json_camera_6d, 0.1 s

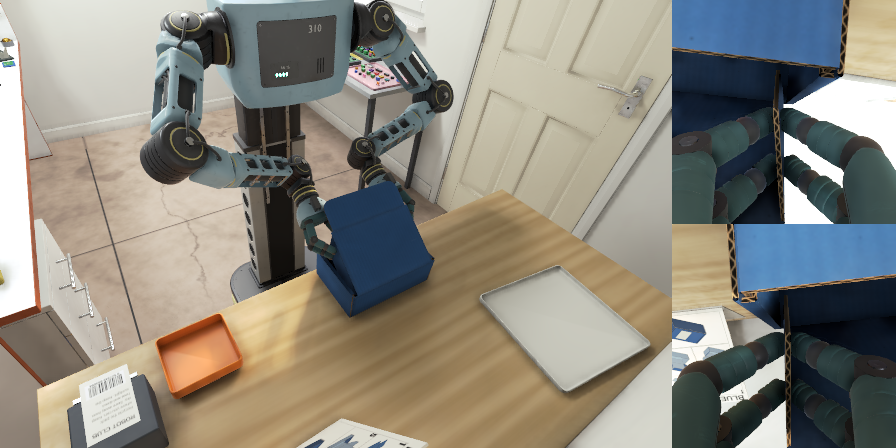R -7 62 861, 44 85 -28, 88 -35 33, 0, tips 19 -4 129, 19 8 129, -19 9 129, -19 -4 129. L 172 -3 949, 47 84 -27, 80 -28 53, 0, tips 18 2 130, 19 -10 130, -19 -8 130, -19 5 130. Base. Camera 1513, 5 -75 -66
{"right": {"position": [-0.007, 0.062, 0.861], "rotation": [-0.184, 0.396, 0.900, 0.878, -0.345, 0.331], "gripper": 0.000, "thumb": [0.019, -0.004, 0.129], "index": [0.019, 0.008, 0.129], "middle": [-0.019, 0.009, 0.129], "ring": [-0.019, -0.004, 0.129]}, "left": {"position": [0.172, -0.003, 0.949], "rotation": [-0.363, 0.465, 0.807, 0.802, -0.284, 0.525], "gripper": 0.000, "thumb": [0.018, 0.002, 0.130], "index": [0.019, -0.010, 0.130], "middle": [-0.019, -0.008, 0.130], "ring": [-0.019, 0.005, 0.130]}, "base": [0.000, 0.000, 0.000]}

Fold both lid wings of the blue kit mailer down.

{"right": {"position": [-0.006, 0.063, 0.863], "rotation": [-0.175, 0.413, 0.894, 0.876, -0.350, 0.333], "gripper": 0.000, "thumb": [0.019, 0.015, 0.117], "index": [0.019, -0.025, 0.106], "middle": [-0.019, -0.023, 0.106], "ring": [-0.019, 0.027, 0.105]}, "left": {"position": [0.169, -0.002, 0.951], "rotation": [-0.352, 0.481, 0.803, 0.805, -0.282, 0.522], "gripper": 0.000, "thumb": [0.018, -0.020, 0.114], "index": [0.019, 0.024, 0.106], "middle": [-0.019, 0.028, 0.103], "ring": [-0.019, -0.027, 0.105]}, "base": [0.000, 0.000, 0.000]}
